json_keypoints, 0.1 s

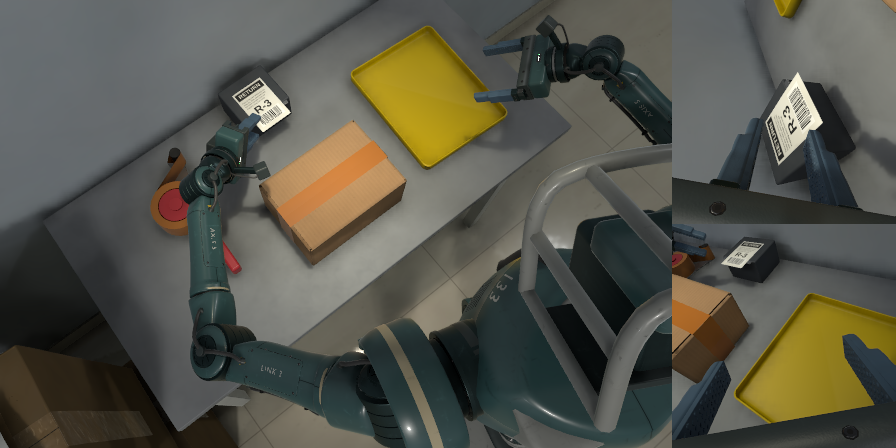R 531 -197 959, 50 68 -54, 81 -59 0, 96. L 638 256 876, 62 -62 -48, -34 34 -88, 36. Base. Camera 63 301 1906, 29 -11 -95, -38 -93 -1
{"right": {"points": [470.5, -278.5, 1024.0, 483.8, -162.8, 959.2, 577.5, -231.7, 959.7]}, "left": {"points": [563.3, 330.0, 933.6, 628.5, 265.3, 851.5, 647.4, 246.3, 900.4]}, "base": [0.0, 0.0, 0.000]}

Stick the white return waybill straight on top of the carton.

{"right": {"points": [470.2, -278.5, 1024.3, 483.6, -162.8, 959.4, 577.3, -231.8, 960.0]}, "left": {"points": [564.2, 329.5, 930.6, 629.4, 264.8, 848.5, 648.3, 245.9, 897.4]}}
